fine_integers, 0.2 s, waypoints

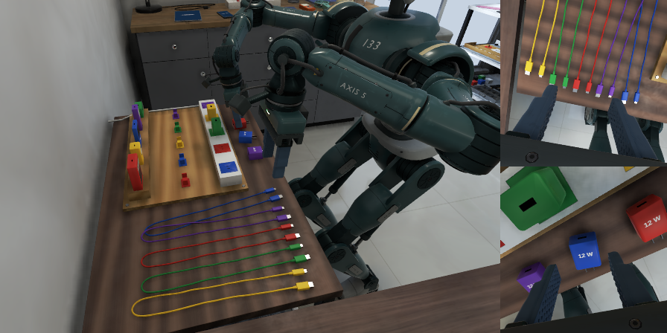R 427 -123 72, -15 7 -99, -30 -95 -2, 53. L 463 323 233, 10 0 -100, 0 -100 0, 56. Base. Camera 633 794 614, -20 -76 -62, -97 25 0
42747,-12314,7194,-30515,4708,2489,5304,46282,32322,23349,31375,-68,1512,5622,0,0,0

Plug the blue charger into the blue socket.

42486,-12133,5872,-30342,4848,3836,5304,46281,32317,23359,31374,-70,1510,5622,-9,-6,0
